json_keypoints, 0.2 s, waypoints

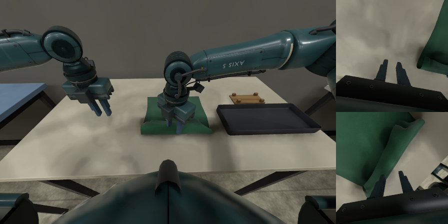R 357 -21 61, -1 0 -100, -70 -72 1, 37. L 387 226 103, 1 0 -100, 3 -100 0, 24. Base. Head 0 45. Camera 110 0 380, 71 0 -71, 0 -100 0
{"right": {"points": [358.5, -21.5, 181.1, 376.9, -1.0, 60.9, 337.3, -41.5, 61.3]}, "left": {"points": [386.6, 225.9, 223.1, 387.9, 204.4, 103.0, 386.7, 248.1, 103.1]}, "base": [0.0, 0.0, 0.000], "head": [0.001, 0.785]}

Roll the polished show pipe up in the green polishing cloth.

{"right": {"points": [369.5, -21.5, 172.1, 388.1, -1.1, 51.9, 348.1, -41.3, 52.3]}, "left": {"points": [386.9, 225.8, 222.9, 388.1, 204.3, 102.9, 386.9, 248.0, 103.0]}, "base": [0.0, 0.1, 0.000]}
